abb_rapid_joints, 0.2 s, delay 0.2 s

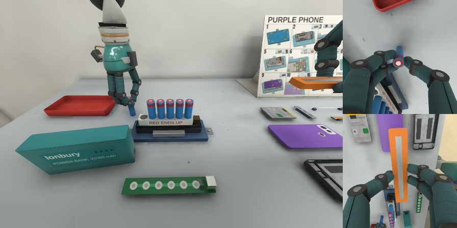R joints 94 89 -75 131 -83 80 63, 367 -263 171, -1 1 -100, -100 -2 1, 18, tips 0 -17 145, 12 18 146, -12 18 146. L joints 100 50 -92 95 -89 70 45, 491 123 58, -2 1 -100, 93 -37 -2, 8, tips 0 13 145, 12 -14 146, -12 -8 145. Torso joints 445. Base. Head 0 38. Camera 191 0 237, 79 0 -62, 0 -100 0
T_ROB_R: MoveAbsJ [94.4,88.8,-75.5,131.1,-83.0,79.8,62.7], vmax, fine, tool0;
T_ROB_R: g_MoveTo 18.4;
T_ROB_R: Set_thumb [0.0,-17.3,144.8];
T_ROB_R: Set_index [11.5,18.2,146.1];
T_ROB_R: Set_middle [-11.5,18.2,146.1];
T_ROB_L: MoveAbsJ [99.9,50.0,-92.3,95.3,-88.8,70.5,44.7], vmax, fine, tool0;
T_ROB_L: g_MoveTo 7.6;
T_ROB_L: Set_thumb [0.0,13.5,144.8];
T_ROB_L: Set_index [11.5,-14.0,146.5];
T_ROB_L: Set_middle [-11.5,-8.5,144.9];
Set_torso [444.8];
Set_base [0.0,0.0,0.0];
Set_head [-0.1,38.1];

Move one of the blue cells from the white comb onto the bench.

T_ROB_R: g_MoveTo 3.8;
T_ROB_R: Set_thumb [0.0,12.7,128.8];
T_ROB_R: Set_index [11.5,-5.2,135.8];
T_ROB_R: Set_middle [-11.5,-5.2,135.8];
T_ROB_L: MoveAbsJ [99.9,50.1,-92.3,95.3,-88.7,70.5,44.6], vmax, fine, tool0;
T_ROB_L: g_MoveTo 12.8;
T_ROB_L: Set_thumb [0.0,16.7,144.9];
T_ROB_L: Set_index [11.5,-17.4,146.7];
T_ROB_L: Set_middle [-11.5,-11.6,145.0];
Set_base [-0.2,0.0,0.0];
